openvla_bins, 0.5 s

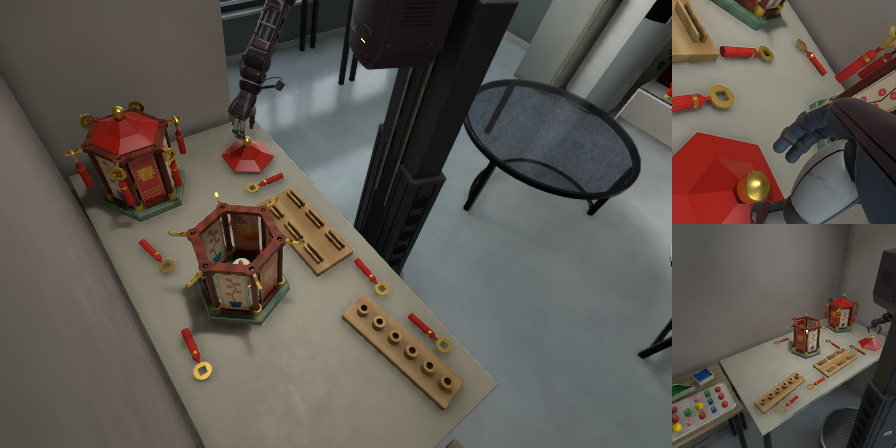R -271 -282 1193, -12 61 79, -40 69 -60, 42, tips 12 12 105, 20 67 105, 5 67 105, -8 34 55, -18 33 50. Base. Camera 910, 12 -61 -78

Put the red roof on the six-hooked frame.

127 129 128 128 128 128 133 128 128 128 128 128 128 128 128 128 128 128 128 128 128 128 128 128 128
